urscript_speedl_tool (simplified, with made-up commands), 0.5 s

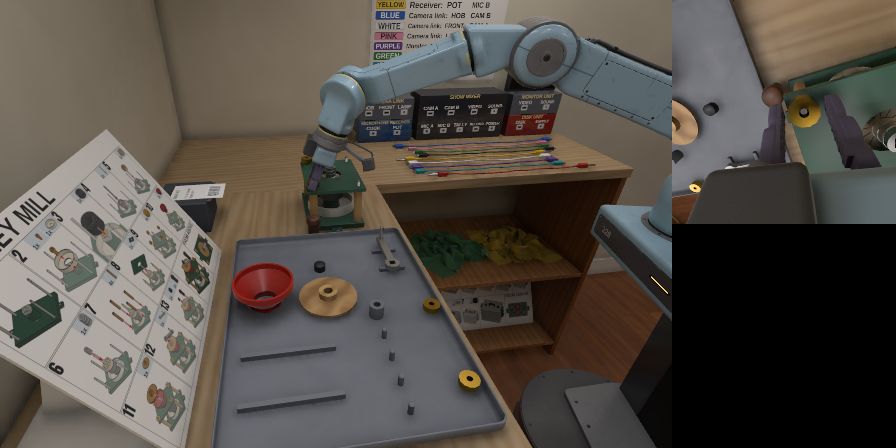R -46 331 736, -35 94 -1, -6 -1 100, 36. Camera 451, 0 50 86, 100 0 0

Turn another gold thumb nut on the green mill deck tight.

speedl(in_tool([-0.016, 0.011, -0.008, 0.51, 0.00, -1.33]), a=5)
rq_move(172)
